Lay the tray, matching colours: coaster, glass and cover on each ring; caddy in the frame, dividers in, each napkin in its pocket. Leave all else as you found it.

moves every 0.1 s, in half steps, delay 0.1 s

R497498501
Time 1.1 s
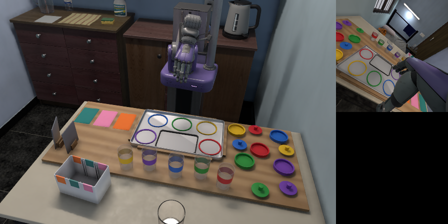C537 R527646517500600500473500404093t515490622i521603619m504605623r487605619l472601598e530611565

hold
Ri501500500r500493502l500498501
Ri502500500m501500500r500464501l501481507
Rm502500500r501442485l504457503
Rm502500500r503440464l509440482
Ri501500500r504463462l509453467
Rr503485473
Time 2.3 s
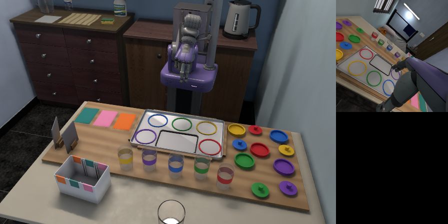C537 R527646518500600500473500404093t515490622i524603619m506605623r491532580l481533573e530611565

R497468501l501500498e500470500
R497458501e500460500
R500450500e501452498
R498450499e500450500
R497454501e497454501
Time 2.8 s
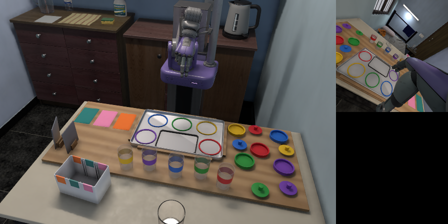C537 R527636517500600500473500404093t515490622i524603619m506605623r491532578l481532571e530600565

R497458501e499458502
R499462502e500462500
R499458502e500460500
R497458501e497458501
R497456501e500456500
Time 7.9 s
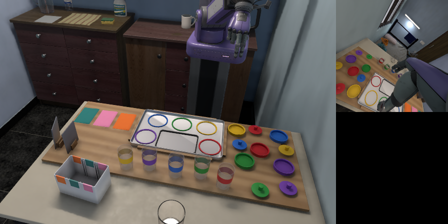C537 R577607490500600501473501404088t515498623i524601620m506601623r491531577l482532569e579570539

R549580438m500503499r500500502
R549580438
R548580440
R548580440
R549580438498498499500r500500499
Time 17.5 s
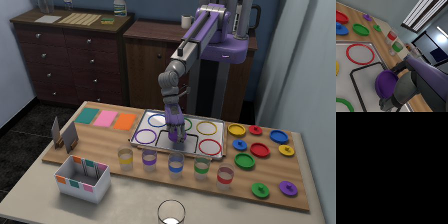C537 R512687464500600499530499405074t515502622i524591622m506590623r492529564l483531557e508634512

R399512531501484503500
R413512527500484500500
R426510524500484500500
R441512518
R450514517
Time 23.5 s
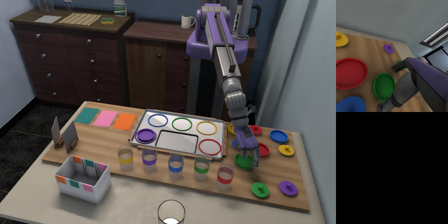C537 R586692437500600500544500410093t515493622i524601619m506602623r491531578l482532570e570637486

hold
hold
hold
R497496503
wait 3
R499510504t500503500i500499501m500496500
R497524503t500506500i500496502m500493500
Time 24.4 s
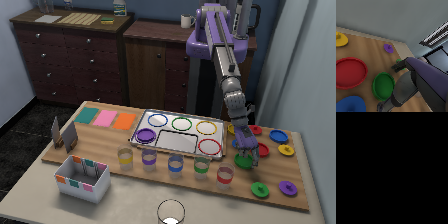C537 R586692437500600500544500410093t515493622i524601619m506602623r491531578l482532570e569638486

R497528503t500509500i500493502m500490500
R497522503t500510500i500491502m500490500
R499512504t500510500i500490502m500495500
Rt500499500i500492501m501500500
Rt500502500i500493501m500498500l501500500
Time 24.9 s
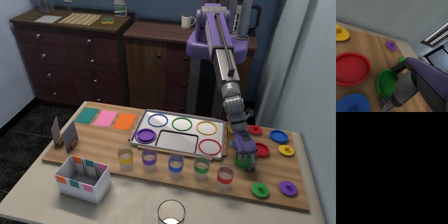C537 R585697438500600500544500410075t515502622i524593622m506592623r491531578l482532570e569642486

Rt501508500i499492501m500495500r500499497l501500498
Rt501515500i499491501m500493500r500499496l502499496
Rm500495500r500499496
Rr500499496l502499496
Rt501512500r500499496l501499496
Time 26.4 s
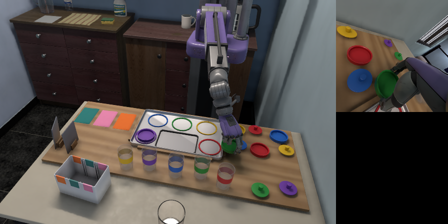C537 R568689454500600499544500410074t515502622i524591622m506590623r492528565l483531557e554634503

R412504580
R412504580
R412504580
R413504582
R413504580
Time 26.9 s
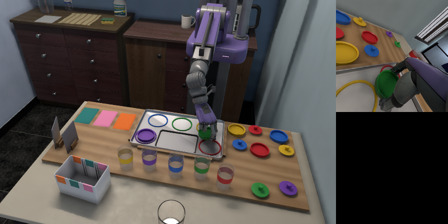C537 R546690474500600499544499410074t515502622i524591622m506590623r492528565l483531557e537635522

R417504575
R424504569
R433506562
R445508551
R457510540
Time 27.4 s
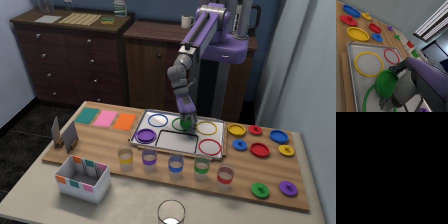C537 R528692491500600499544499410074t515502622i524591622m506590623r492528565l483531557e523636537

R469514528
R482514517
R491508508
R497502503
hold
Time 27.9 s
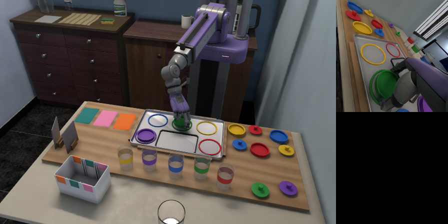C537 R524694495500600500544500410074t515502622i524591622m506590623r492528565l483531557e519638540

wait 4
R500500500
hold
hold
hold
R499506502
R501510503
R501508503
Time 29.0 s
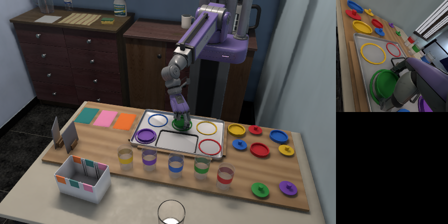C537 R524696494500600500544500410074t515502622i524591622m506590623r492528565l483531557e520639539

hold
hold
hold
R500500500t501506501i499496501m500498500l501500500
Rt501500500i501500500m501500500r500500501l501500500
R499500502t500499500i500501500m500501500r500500501l500500501
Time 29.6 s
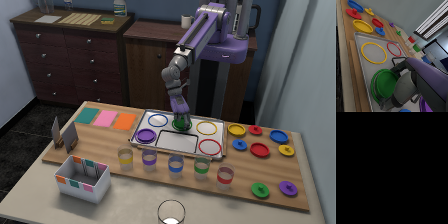C537 R524696494500600500544500410075t515501622i524592622m506591623r492528565l484531557e520640539

Rr500500499l500500501
Rt500499500i499501500m500501500r500500499
Rt500499500i500501500m500502500
Rt500495500i500505499m500505500r500500501
R500498500t500492500i500509498m500508500r500500503l500499504
R500482500t500492500i500508498m500509500r499502508l499501509
R506466500t500496500l499501507
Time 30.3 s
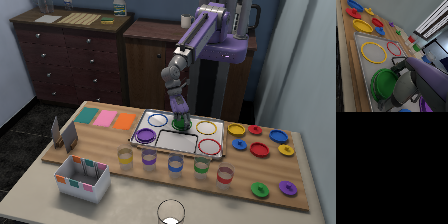C537 R524696494500600500544500410090t515494622i524599620m506598623r492528568l483530559e520639539

R533460496t500500499r499502505l500501504
R561462487t500501500r500501503l500501502
R589470482499494497500t500501500r500501503l500501502
R599478481499490497500i500499500r500501503l500501505
R606482479501490498500l500501505
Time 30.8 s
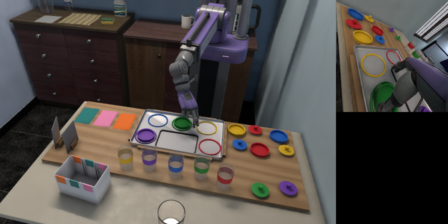C537 R537688492500600500546500411093t515492622i524602620m506603623r491531576l482532566e532632537

R606484479500492500500
R608486480498492499500
R608486482499492497500l500500501
R607490484499492497500
R608492486499494497500
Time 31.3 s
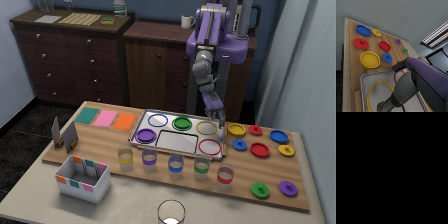C537 R565684486500600500552500415093t515493622i524601620m506603623r491532578l482532570e553630532

R609496489501494498500
R609498489501492498500
R606502487498492499500
R606506486498492499500
R606508486499492497500
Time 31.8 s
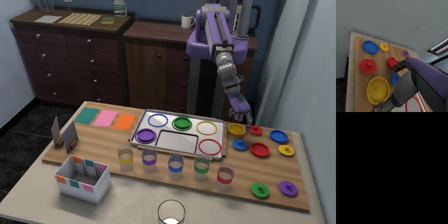C537 R593684483499600500557500418093t515493622i524601620m506603623r491532578l482532570e574630528

R604510485501494498500
R602512486501494498500
R598512485499492497500
R587510485499492497500
R576510488499492497500
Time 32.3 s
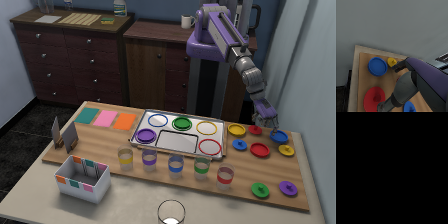C537 R619687479500600500562500422093t515493622i524601620m506603623r491532578l482532570e594633521

R563512490
R549514493
R531514496500500500500
R520514498
R506510500
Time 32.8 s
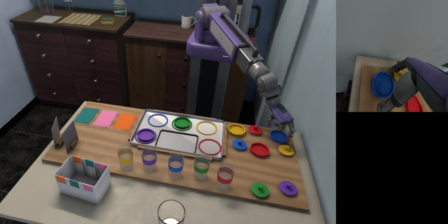C537 R632691476500600500564500424093t515493622i524601620m506603623r491532578l482532570e604636518

hold
R497498501
hold
hold
R499510502t500503500m500497500
R499522502t500506500i500496502m500494500
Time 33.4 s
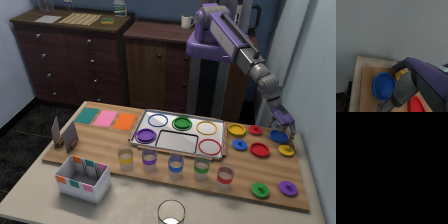C537 R633692476500600500564500423093t515493622i524601620m506603623r491532578l482532570e604637518

R497526503t500509500i500493502m500491500
R497522503t500510500i500493502m500490500
Rt500511500i500493502m500489500
Rt500504500i500492502m500501500
R497500501t500501500i499492501m500499500
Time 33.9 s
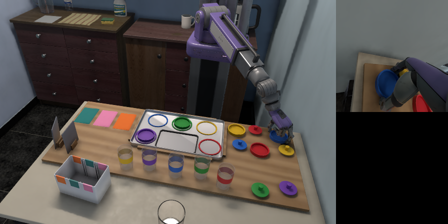C537 R633697476500600500564500423075t515503622i524593622m506592623r491532578l482532570e604641518

Rt500507500i499491501m500497500r500499497l501500498
Rt501514500i499491501m500494500r500499496l501499496
Rr500499496l502499496
Rr500499496l502499496
Ri499491501r500499496l501500496
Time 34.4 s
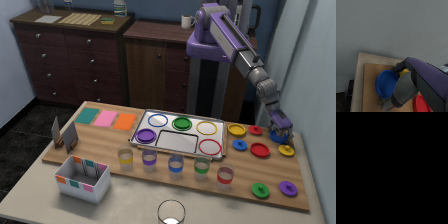C537 R633697476500600500564500423074t515503622i524591622m506591623r492531575l483531566e604641518

Rr500499496l501499496
R500496500t500512500r500499496l501499496
R497480501r500499496l501500496
R489462502
R464448507t501513500r500499496l500500498
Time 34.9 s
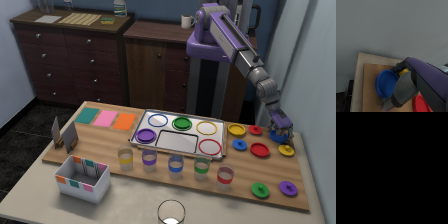C537 R633695476500600500564500423074t515502622i524591622m506591623r492529570l484530559e603638519

R437446512
R409456518500504500500r500500496l500500498
R392472520500510500500
R383482519500510500500
R383486519500508500500r500500497
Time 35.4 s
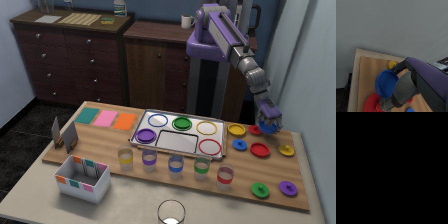C537 R613685480501600500561499421074t515502622i524591622m506591623r492528566l483531556e585631525

R383486519500508500500
R382486519501508503500
R382488517501508503500
R381490514499508502500
R381494514500508500500
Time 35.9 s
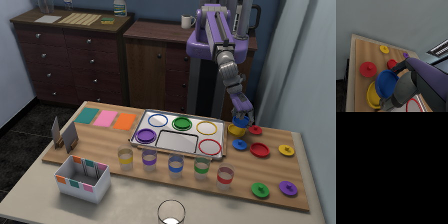C537 R584682484501600500556499417074t515502622i524591622m506591623r492528564l483531556e562628531

R381496514502506501500
R381498514501506503500
R380498518499508502500
R380500523499508502500
R383502526502508501500
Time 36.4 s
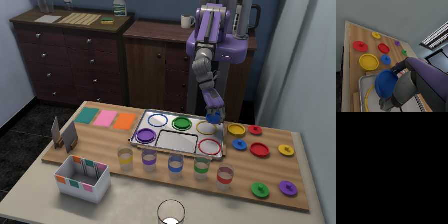C537 R554681488501600499550499414074t515502622i524591622m506591623r492528564l483531556e540628535

R383506526502508501500
R383508528501508503500
R383510528499506502500
R383512526499506502500
R387512523501508503500
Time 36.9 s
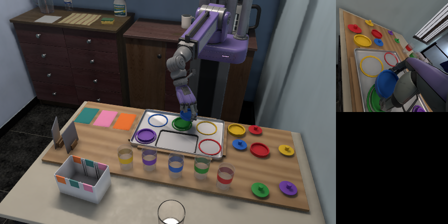C537 R524683495501600499545499411074t515502622i524591622m506591623r492528564l483531556e517630541

R391512522502510501500
R401516519502508501500
R413522515501506503500
R435528512
R452534509499502502500
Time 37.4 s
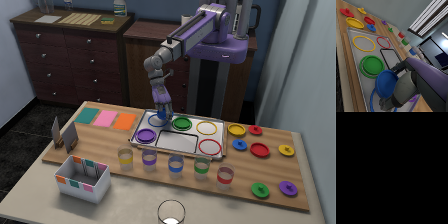C537 R499688499500600500539500408074t515502622i524591622m506591623r492528564l483531556e499634543

R475532506
R489528502
hold
hold
Rt502513500
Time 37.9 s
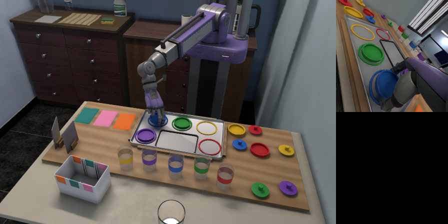C537 R495694500500600500539500408074t515502622i524591622m506591623r492528564l483531556e496639543

hold
R500500500
hold
hold
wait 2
R501504503
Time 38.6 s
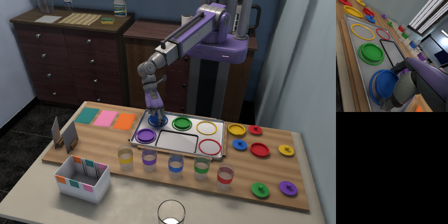C537 R495694500500600500539500408074t516502622i524591622m506591623r492528564l483531556e496639543

R501508503
R499508502
R499506502
hold
hold
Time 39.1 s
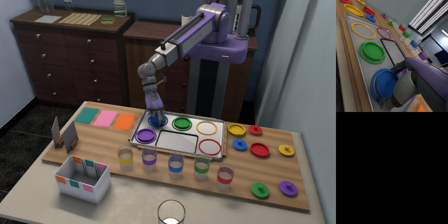C537 R495696500500600500539500408074t516502622i524591622m506591623r492528564l483531556e496640544

R500500500
Rt500512500i499492501
hold
Rt500506501i500496501m500498500r500500499
R499502502t501500500i500499500m500499500r500500501
Rt500499500i500501500m500501500r499500500
Rr500500499
Rt500499500i500501500m500501500r500500499
Rt500498500i500501500m500501500
Rt500494500i500504499m500505500r500500501l500500501
Rt500490500i499510497m500508500r500501505l499500505
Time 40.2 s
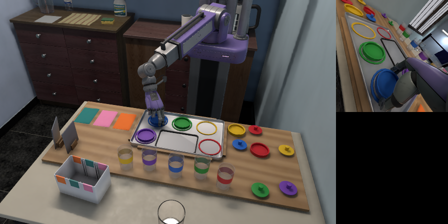C537 R495696500500600500539500408080t516499622i524595622m506594623r492528565l483531556e496640543

R502490501t499490500i499508498m500509500r500501505l500499507
R504472499i500504499r500501504l499501507
R521464494500502500500t499500500m500502500r499501503l500501505
R549468487500504500500r499501503
R568478481500514500500r500501503l500501502
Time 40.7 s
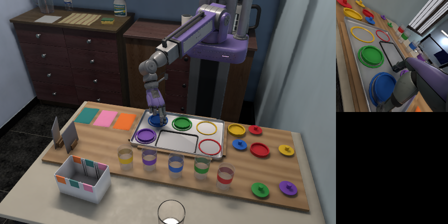C537 R499691499500600500538500407093t515491622i524602620m506603623r492530573l482531564e500636543

R569488477500528500500t500501500r500501503l500501502
R573494472500536500500r500501503l500501502
R587498462498536499500r500501503l500501505
R602498455498534499500
R607498452498534499500l500500502
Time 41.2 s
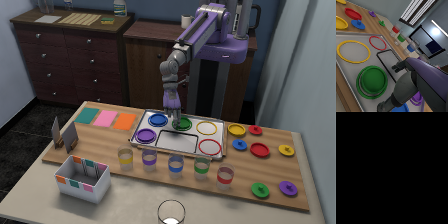C537 R520690490500600500511500401093t515492622i524602620m506603623r492531577l482532569e524634540

R608496456498532499500l500500501
R608496463499532497500l500500501
R610498470499530497500
R614498476498530499500
R615498484498530499500
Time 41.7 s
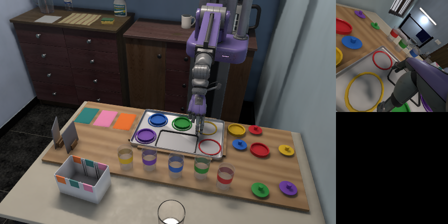C537 R548689481500600500484500401093t515492622i524602620m506603623r492532578l482532570e553634533

R615498493501532498500
R609498501501532498500
R599498508498534499500
R581498515498532499500
R562498517501530498500
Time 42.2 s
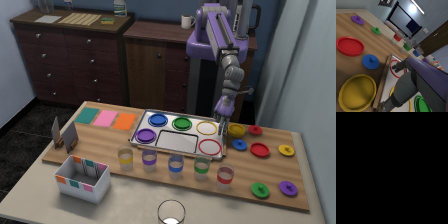C537 R575689481499600499457499410093t515492622i524602620m506603623r492532578l482532570e580634533

R549502519501524498500
R546506520
R540510518
R530512512
R515512505
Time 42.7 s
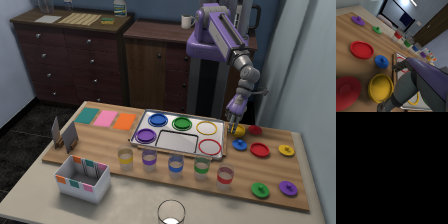C537 R586691485500600499447499415093t515492622i524602620m506603623r492532578l482532570e591635535

hold
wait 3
R499498502
hold
R499496504
hold
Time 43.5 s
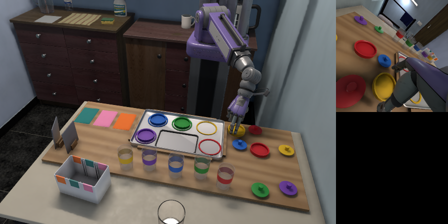C537 R587692486500600500448500415093t515492622i524602620m506603623r492532578l482532570e591636535

hold
hold
R497512501t500503500i500497501m500498500
R499524502t500506500i500494502m500494500
R499528502t500509500i500491503m500491500
R499522502t500510500i500490503m500490500
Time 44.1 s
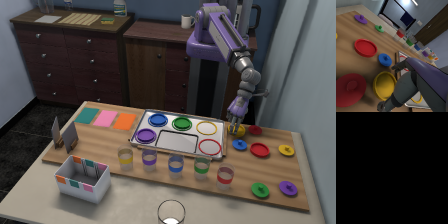C537 R587695486500600500448500415087t515497622i524598621m506599623r492532578l482532570e591639535

R499512502t500511500i500490502m500489500
Rt500503500i500499500m500500499
Rt500507501i499498501m500499500r500499497l501500498
Rt501512501i499495501m500497500r500499496l502499496
R497500501r500499496
Rt501512500i499492501m500494500r500499496l502499496
